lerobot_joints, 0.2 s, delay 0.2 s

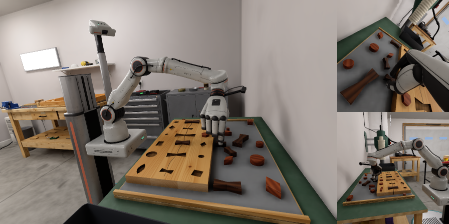R joints 1 38 72 -69 93 79, 714 -161 44, 0 -5 -100, -11 -99 5, 9, tips 21 44 176, 23 86 178, 9 62 105, -14 57 93, -31 56 84. Torso joints 394. Base. Camera 727 -876 369, -31 92 -25, 95 29 -10
{"j1.pos": 1.2, "j2.pos": 37.5, "j3.pos": 72.3, "j4.pos": -68.7, "j5.pos": 93.1, "j6.pos": 79.1, "grip.pos": 6, "thumb_x.pos": 21.1, "thumb_y.pos": 43.5, "thumb_z.pos": 176.4, "index_x.pos": 22.5, "index_y.pos": 85.5, "index_z.pos": 178.4, "middle_x.pos": 9.1, "middle_y.pos": 61.7, "middle_z.pos": 105.0, "ring_x.pos": -14.2, "ring_y.pos": 57.1, "ring_z.pos": 93.4, "little_x.pos": -30.7, "little_y.pos": 55.5, "little_z.pos": 84.3, "t1.pos": 394.4, "forward.pos": 0.0, "left.pos": 0.0, "turn_left.pos": 0.0}

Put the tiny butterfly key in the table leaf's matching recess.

{"j1.pos": 1.1, "j2.pos": 37.7, "j3.pos": 72.8, "j4.pos": -68.5, "j5.pos": 92.4, "j6.pos": 80.1, "grip.pos": 2, "thumb_x.pos": 21.2, "thumb_y.pos": 49.3, "thumb_z.pos": 175.4, "index_x.pos": 22.7, "index_y.pos": 79.9, "index_z.pos": 176.4, "middle_x.pos": 9.1, "middle_y.pos": 61.8, "middle_z.pos": 104.0, "ring_x.pos": -14.3, "ring_y.pos": 57.1, "ring_z.pos": 92.9, "little_x.pos": -29.7, "little_y.pos": 55.5, "little_z.pos": 83.3, "t1.pos": 394.5, "forward.pos": 0.0, "left.pos": 0.0, "turn_left.pos": 0.0}
